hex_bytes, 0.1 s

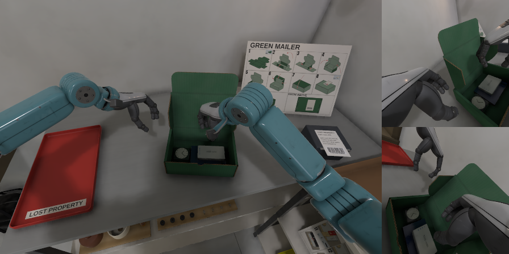R 55 431 372, -2 100 3, -44 -4 90, 37, tips 15 21 125, 21 73 125, 4 72 125. L -132 425 408, 39 91 -15, -36 -1 -93, 45, tips 15 -16 124, 21 -75 125, 4 -76 125. Base. Head 0 48. Camera 1411, 0 74 67, 100 0 0

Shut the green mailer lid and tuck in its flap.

81281971A77A81387C9C98008008008008008008008008007F57467AD7B08BC8869CE8007F2800800811800800813800800800800800800
